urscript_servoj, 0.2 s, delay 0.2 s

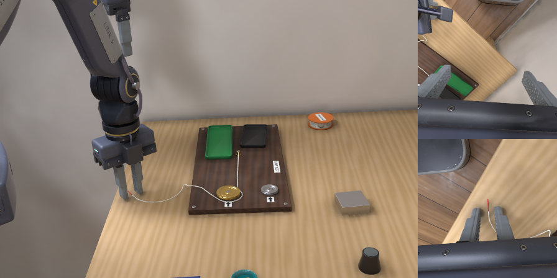R joints 4 35 -9 126 -43 22 119, 353 -255 16, 0 0 -100, 100 -1 0, 21. L joints -49 44 -12 75 -8 75 42, 438 -82 258, 0 0 -100, 0 100 0, 110. Torso joints 523. Camera -21 -1119 568, 49 75 -44, 82 -57 -7
servoj([0.0784, 0.6032, -0.1528, 2.1910, -0.7513, 0.3791, 2.0825]) # right
rq_move(206) # right
servoj([-0.8533, 0.7596, -0.2076, 1.3157, -0.1315, 1.3052, 0.7345]) # left
rq_move(0) # left
set_torso([0.523])

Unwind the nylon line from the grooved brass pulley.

servoj([0.0661, 0.6201, -0.1753, 2.1939, -0.7674, 0.3507, 2.0984]) # right
rq_move(220) # right
